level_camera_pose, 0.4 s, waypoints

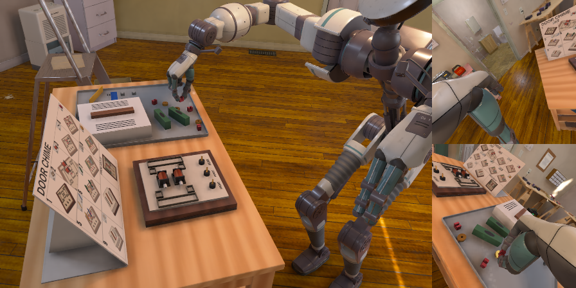R -108 662 1275, 0 100 0, -78 0 -63, 4, tips 21 41 153, 24 75 154, 9 55 79. L 325 437 494, 0 100 0, 72 0 70, 119, tips 22 14 152, 30 -130 154, 6 -130 154. Base. Camera 732, 3 57 82, 100 -5 0
R473666569500600500422500437004t500500500i500500500m500500500 L581609374500600500572500570119t500500500i500500500m500500500 B500500500

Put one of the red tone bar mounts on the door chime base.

R472658532500600498446498416000t501510497i502490497 L581609373
